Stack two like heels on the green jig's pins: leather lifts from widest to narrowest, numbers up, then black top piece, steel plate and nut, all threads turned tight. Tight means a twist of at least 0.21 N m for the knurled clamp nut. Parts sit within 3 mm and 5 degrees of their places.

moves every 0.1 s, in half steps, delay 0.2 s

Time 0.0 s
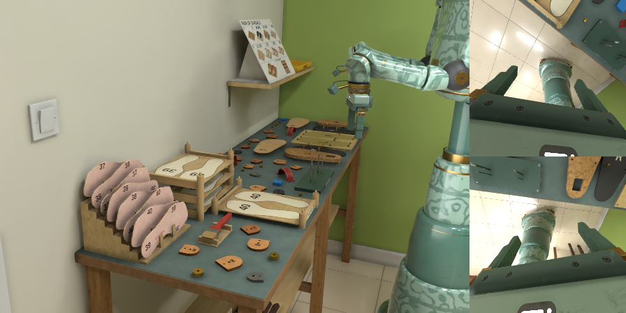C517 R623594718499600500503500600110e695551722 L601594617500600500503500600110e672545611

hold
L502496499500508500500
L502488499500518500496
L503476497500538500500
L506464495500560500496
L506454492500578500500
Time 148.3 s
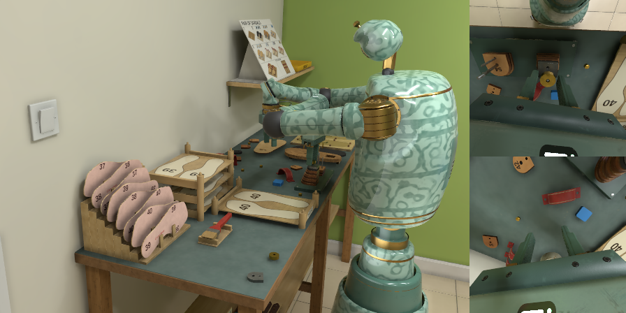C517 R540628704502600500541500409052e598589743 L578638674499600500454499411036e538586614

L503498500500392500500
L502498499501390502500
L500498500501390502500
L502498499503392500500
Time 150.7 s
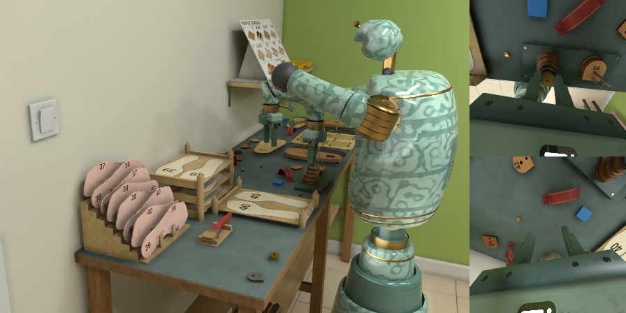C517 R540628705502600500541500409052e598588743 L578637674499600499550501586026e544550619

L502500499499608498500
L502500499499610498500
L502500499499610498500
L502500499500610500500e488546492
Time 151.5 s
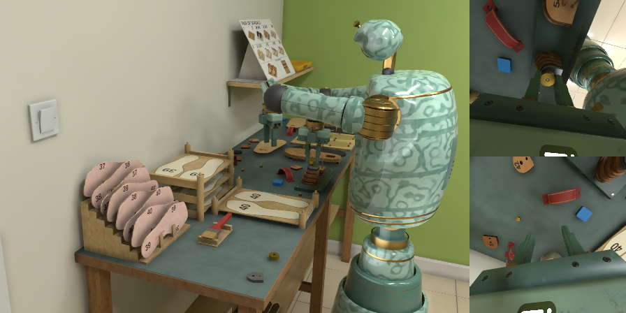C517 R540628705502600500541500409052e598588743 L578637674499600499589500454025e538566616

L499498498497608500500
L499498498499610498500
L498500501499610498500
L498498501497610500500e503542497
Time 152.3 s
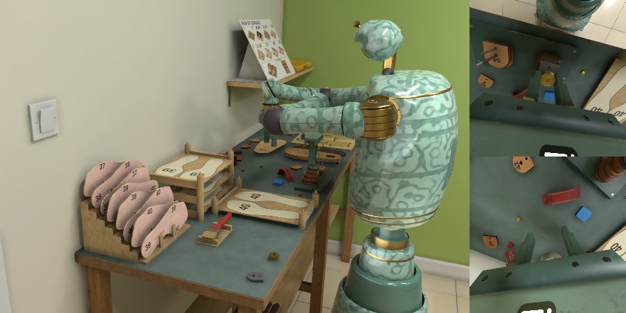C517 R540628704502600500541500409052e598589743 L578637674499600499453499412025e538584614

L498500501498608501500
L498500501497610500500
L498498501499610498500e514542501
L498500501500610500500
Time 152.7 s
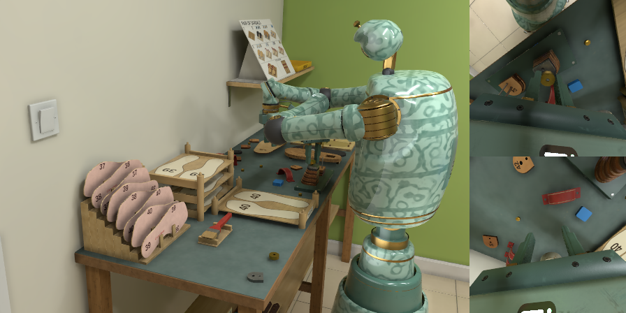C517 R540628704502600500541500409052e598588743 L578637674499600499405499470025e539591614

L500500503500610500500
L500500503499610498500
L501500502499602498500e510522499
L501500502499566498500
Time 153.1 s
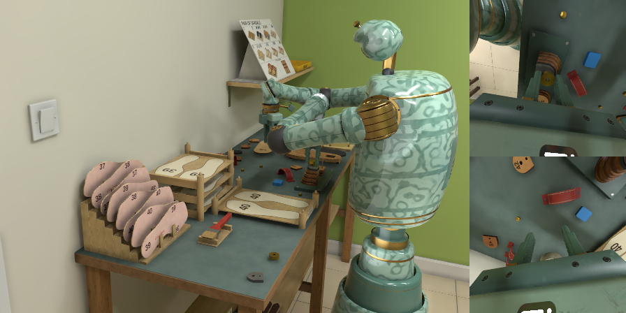C517 R540628704502600500541500409052e598589743 L578637674498600499411499546025e542599614

hold
hold
L501498502500500500500
L501498502500500500511
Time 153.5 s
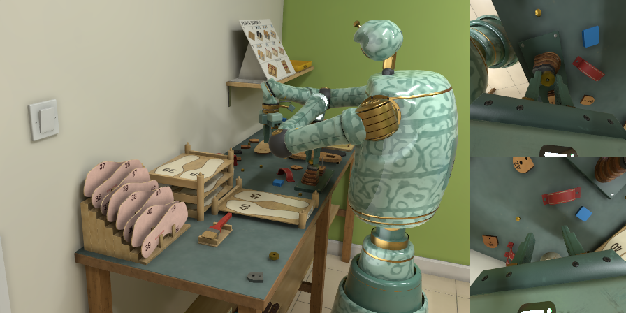C517 R540628704502600501541500409052e598589743 L578637674498600499436500577025e544602614

hold
hold
hold
L502500499500492500500
L502500499500454500500
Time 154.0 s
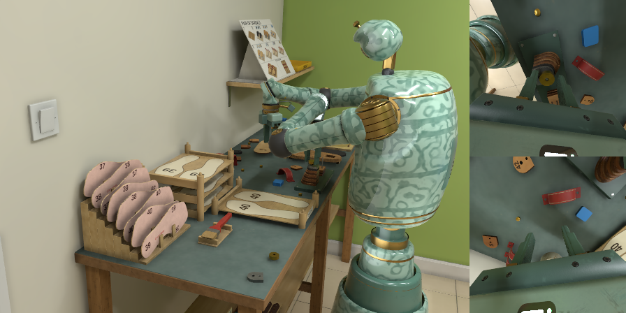C517 R540628705502600500541500409052e598589743 L578637674498600499436500577036e544602614

L500500500502412499500
L500500500503388500500e483462499
L502498499501382502500
L502498499500382500500e487460500
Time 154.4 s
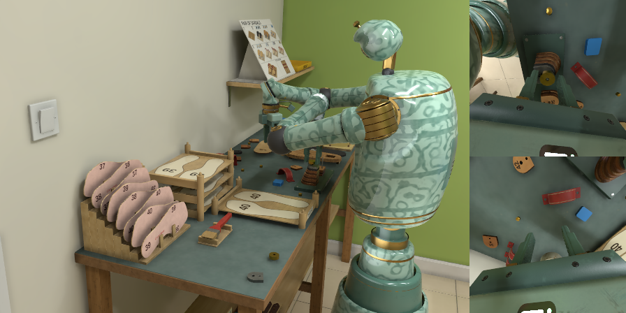C517 R540628705502600500541500409052e598589743 L578637674499600499421500562036e542598614

L500498500501384502500
L500500500501384502500
L502498499503384500500
L502498499503384500500e493464501
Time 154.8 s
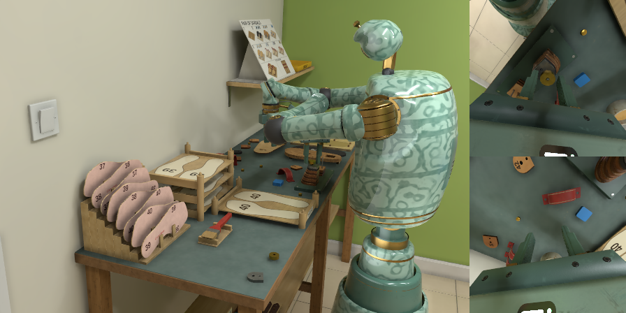C517 R540628705502600500541500409052e598588743 L578637674499600499404498473036e539590614

L502498499500384500500
L502500499500384500500
L500500500501382502500
L502498499503384500500e500462503
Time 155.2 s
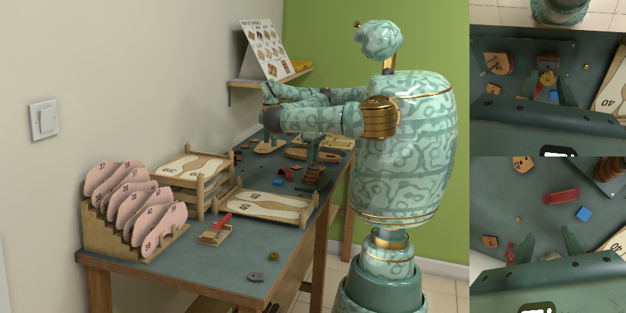C517 R540628704502600500541500409052e598589743 L578637674499600499456499410036e538581615

L502498499503384500500
L502498499500384500500
L500500500500384500500
L500498500501384502500
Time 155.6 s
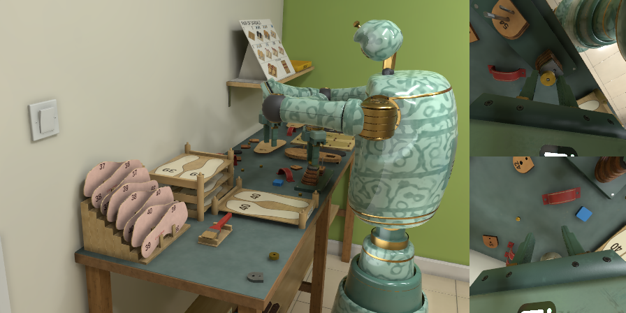C517 R540628705502600500541500409052e598589743 L578637674499600500537500407036e537572615

L500498500501382502500
L503498500503384500500e508460504
L502500499503384500500
L502500499502384499500
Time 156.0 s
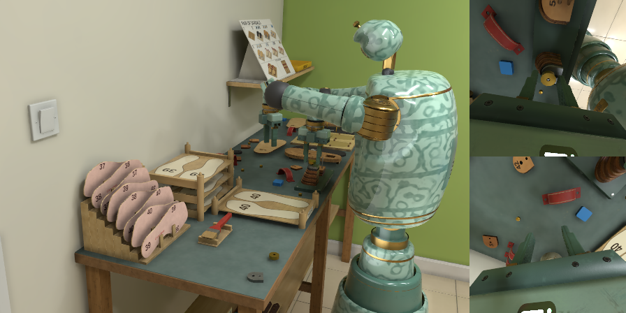C517 R540628705502600500541500409052e598589743 L578637674498600499594501465036e539562617

L502498499500382500500
L500498500500384500500
L500498500501384502500
L502500499503384500500
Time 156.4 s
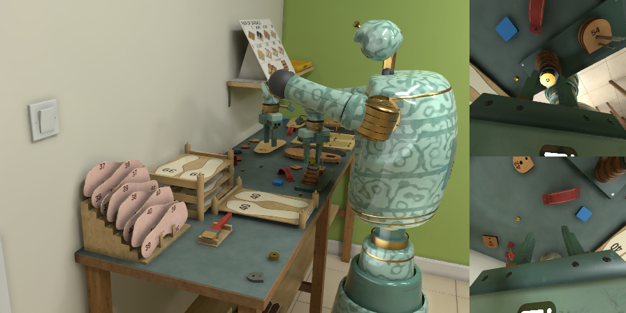C517 R540628704502600500541500409052e598589743 L578638674499600499588501547036e542554619

L502498499501392502500
L502498499500430500500
L500498500500472500500
L500500500
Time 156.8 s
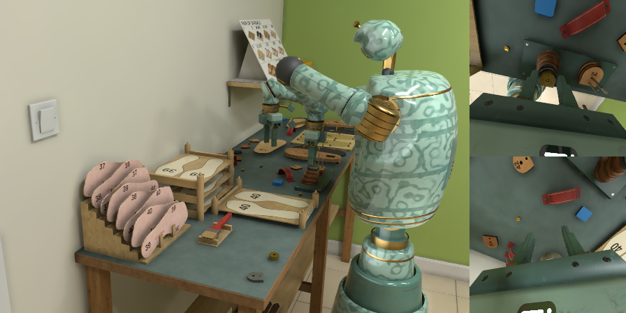C517 R540628704502600500541500409052e598589743 L578637674499600499527501596036e548544621

L500500500500500500464
hold
hold
hold
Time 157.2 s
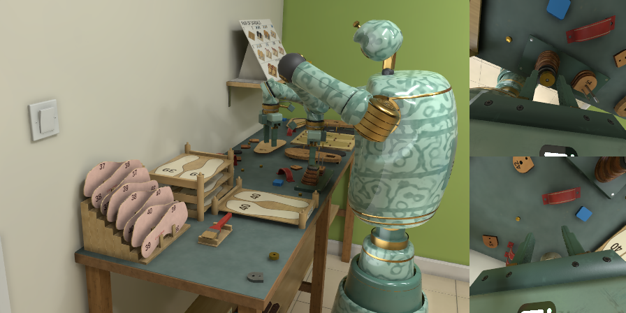C517 R540628704502600500541500409052e598589743 L578637674499600499514501599031e549543621

L503500500500510500500
L503500500500548500500
L503500500500590500500
L503500500499612498500
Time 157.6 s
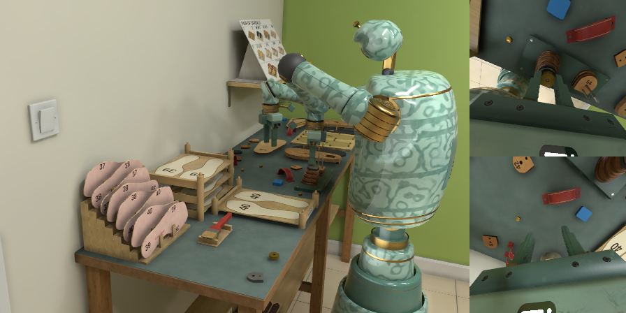C517 R540628704502600500541500409052e598589743 L578637674499600499516501599025e549543621

L502500499499618498500
L502500499499618498500
L502500499499616498500
L502500499497616500500e479556491
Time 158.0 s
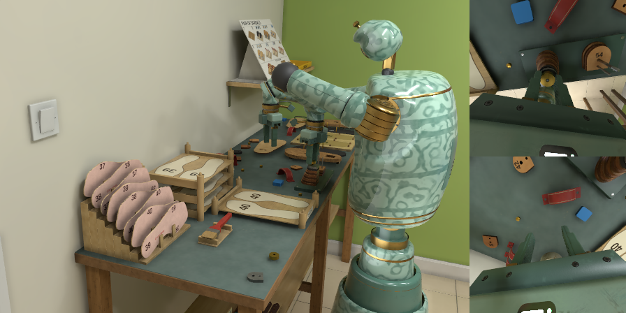C517 R540628705502600500541500409052e598589743 L578637674499600499577501564025e544551619

L502500499497618500500
L500498497497618500500
L499498498499616498500
L499498498499616498500
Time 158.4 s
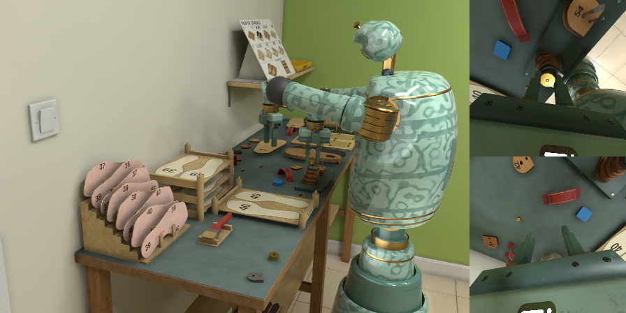C517 R540628705502600500541500409052e598589743 L578638674499600499599501485025e539562617

L499498498497616500500
L499498498497616500500
L497500500497616500500
L497498500497618500500
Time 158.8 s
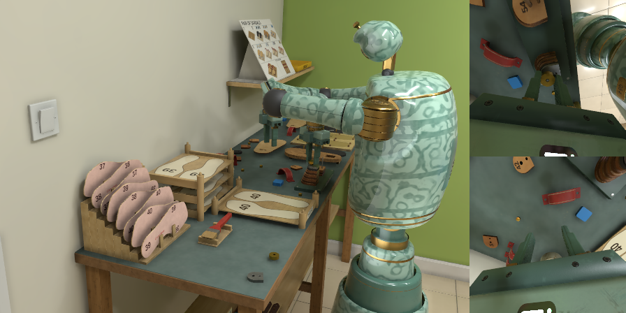C517 R540628705502600500541500409052e598589743 L578638674499600500564501423025e538570616

L497498500497618500500e502546496
L497500500497616500500
L497500500498616501500
L498500501500616500500
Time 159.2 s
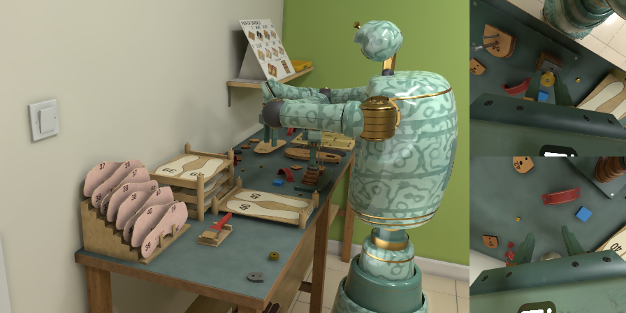C517 R540628704502600500541500409052e598589743 L578638674499600499475499403025e537579615

L498500501499618498500e509544498
L498500501499616498500
L498500501500616500500
L500500503500616500500e516546500
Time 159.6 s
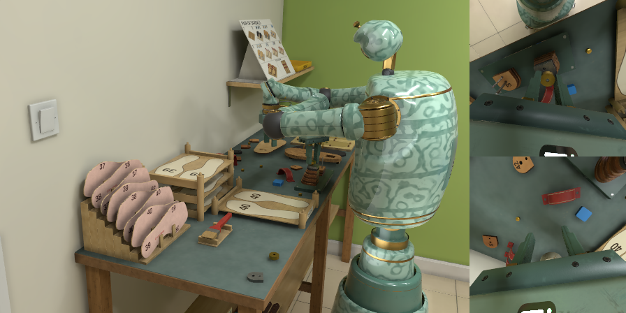C517 R540628704502600500541500409052e598589743 L578638673499600499412499453025e538588614

L500500503500618500500
L500500503499618498500
L500500503499610498500e517540501
L501500502499570498500
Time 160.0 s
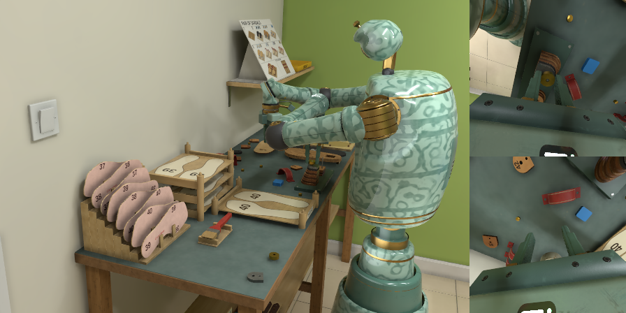C517 R540628704502600501541500409052e598588743 L578638673499600499406499534025e541597614

L501500502500528500500
hold
hold
L501500502500498500511
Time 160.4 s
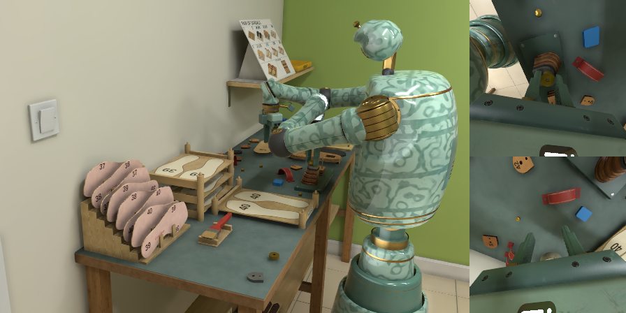C517 R540628704502600500541500409052e598589743 L578638674498600499436500577025e543602614

hold
hold
hold
L502498499500492500500
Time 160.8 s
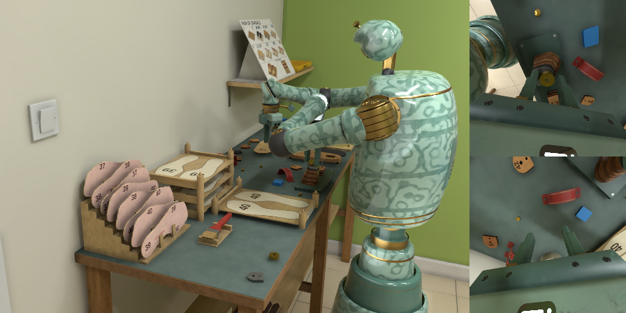C517 R540628705502600500541500409052e598589743 L577638674498600499436500577036e543602614

L502498499502454499500
L502498499502412499500e486472499
L500500500501388502500
L500500500501384502500
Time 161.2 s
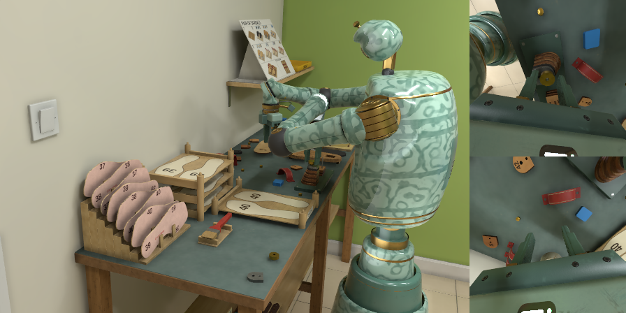C517 R540628705502600500541500409052e598589743 L578638674499600499427500568036e543600614

L500498500501382502500e487460500
L502498499502382499500
L502498499502384499500
L500498500501384502500
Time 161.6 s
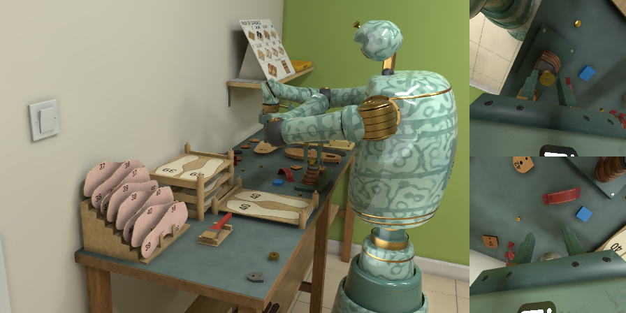C517 R540628705502600500541500409052e598589743 L578638674499600499400498493036e540592614

L501498502501384502500e495460504
L503500500501384502500
L502500499500384500500
L502498499500384500500
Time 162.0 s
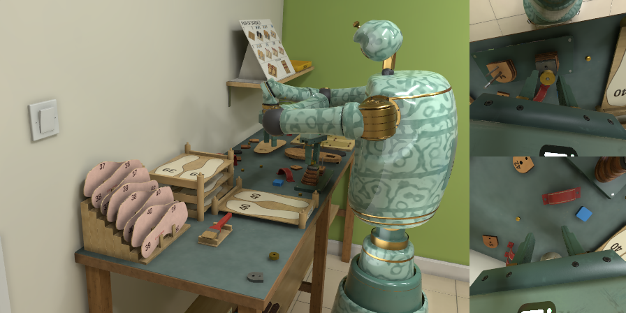C517 R540628705502600500541500409052e598589743 L578638674499600499438499421036e538583615

L500498500503384500500e498460501
L502498499501384502500
L502498499501382502500
L500498500501382502500
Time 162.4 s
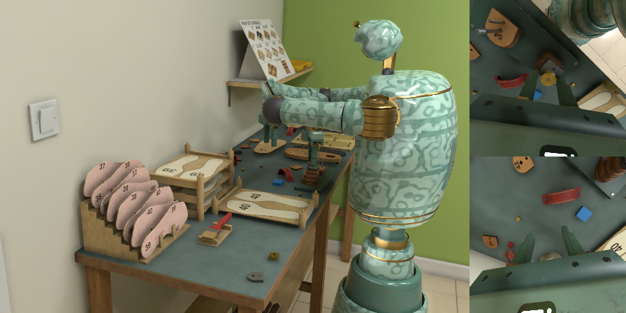C517 R540628705502600500541500409052e598588743 L578638674499600499506499400036e538574615

L500500500503384500500e504460502
L502500499502384499500
L502498499502384499500
L500498500501384502500
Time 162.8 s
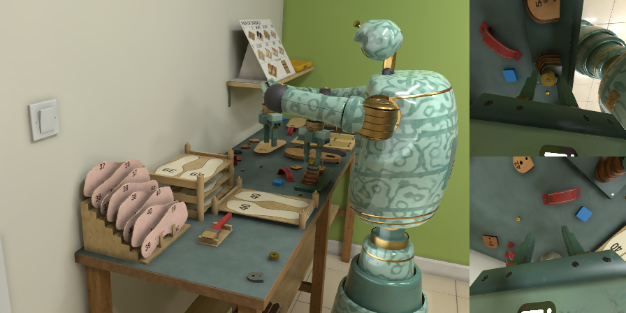C517 R540628705502600500541500409052e598588743 L578638674498600499585501447036e539565616

L502498499501384502500
L502500499500384500500e514464507
L502500499502382499500
L500500500503382500500
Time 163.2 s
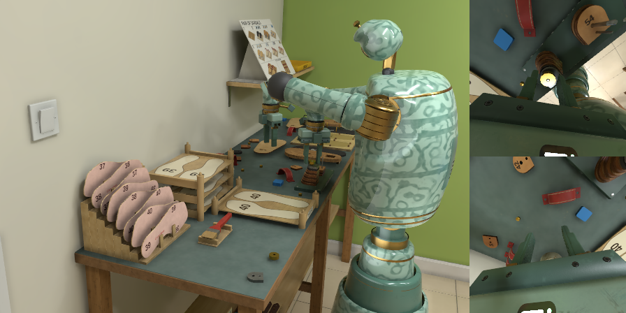C517 R540628705502600500541500409052e598588743 L578638674498600499599502517036e542556618

L500498500501384502500
L502498499500392500500
L500498500500430500500
L500498500500472500500
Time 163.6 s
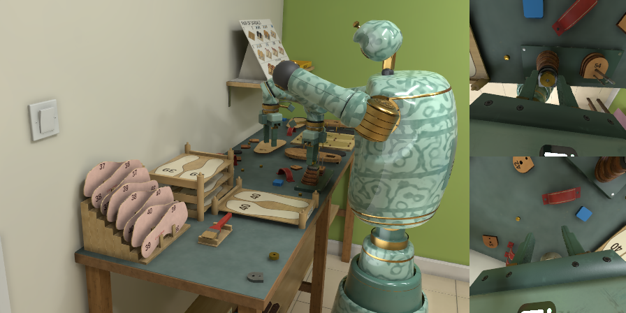C517 R540628705502600500541500409052e598589743 L578638674499600499544501590036e546547620

hold
L502498499500500500464
hold
hold
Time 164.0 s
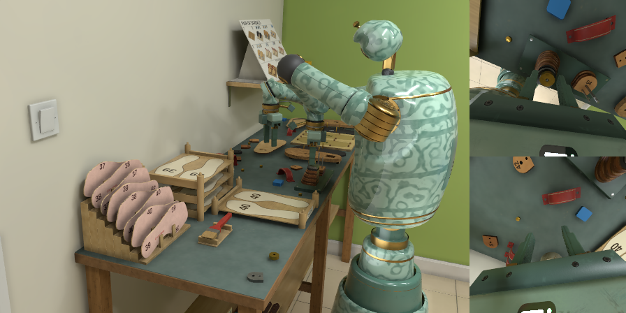C517 R540628705502600500541500409052e598589743 L578638674499600499514501599036e548544621

hold
L503500500500508500500
L503500500500548500500
L503500500500590500500
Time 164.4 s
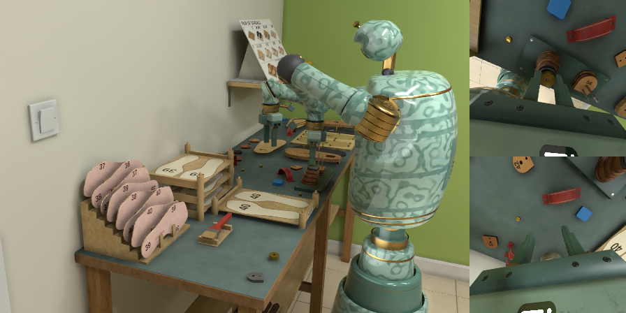C517 R540628704502600500541500409052e598589743 L578638674499600499514501599025e548544621

L503500500499612498500
L502500499499618498500
L502500499499618498500
L502500499499618498500
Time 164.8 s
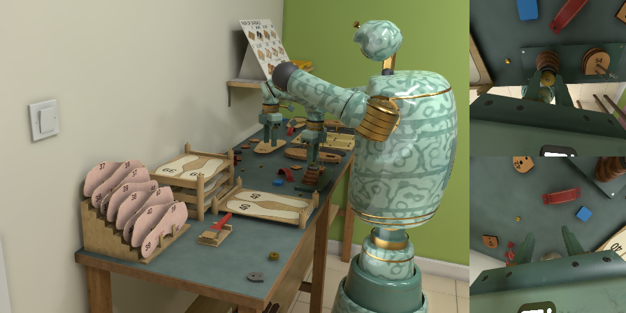C517 R540628705502600500541500409052e598589743 L578638674499600499569502572025e545549620

L502500499499616498500
L502500499499618498500
L502500499497618500500
L499500498497616500500
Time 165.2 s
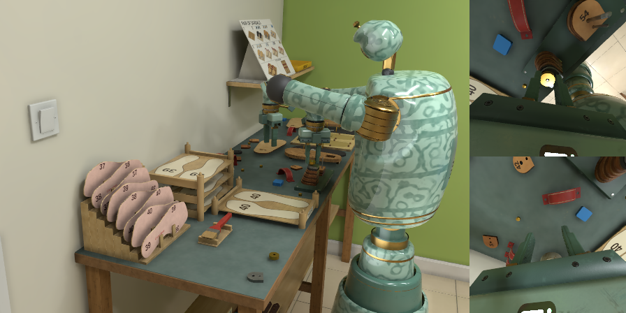C517 R540628705502600500541500409052e598589743 L578638674499600500600501496025e540559618

L499500498497616500500
L499500498499616498500e492550491
L499500498499616498500
L499500498497616500500
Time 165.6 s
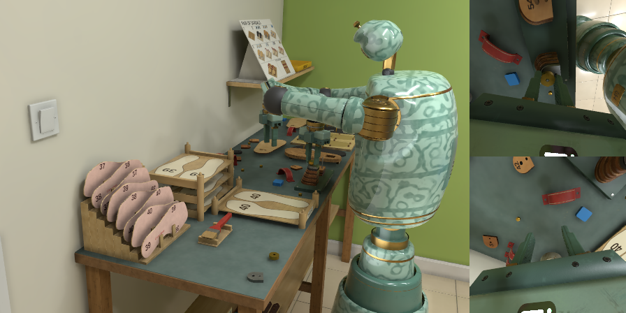C517 R540628705502600500541500409052e598589743 L578638674499600500564501423025e538568616

L497500500497618500500
L497500500497618500500e502546499
L497500500497616500500
L498500501498616501500
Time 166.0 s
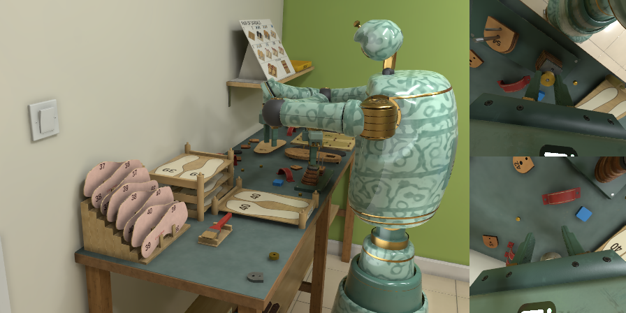C517 R540628704502600500541500409052e598589743 L578638674499600499486499401025e537577615

L498500501500618500500
L498500501500618500500e509546498
L498500501500616500500
L498500501500616500500
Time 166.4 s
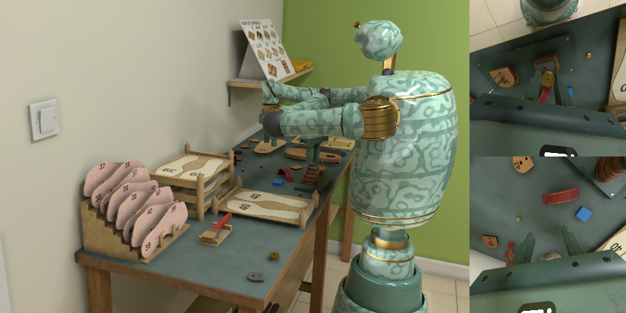C517 R540628704502600501541500409052e598589743 L578638674499600499417499444025e538586614

L500500503499618498500e516542500
L500500503499618498500
L500500503499616498500e518544500
L500500503499608498500
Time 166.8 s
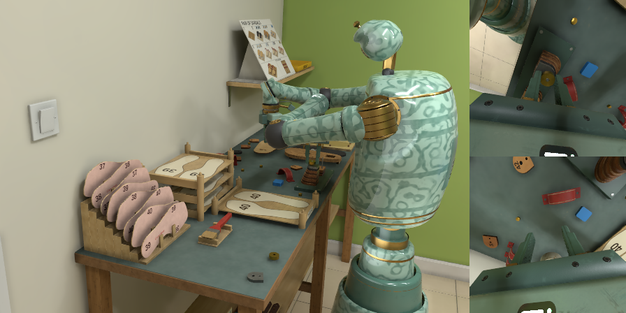C517 R540628704502600501541500409052e598589743 L578638673499600499403499525025e540594614

L501500502500570500500
L501500502500528500500
hold
hold
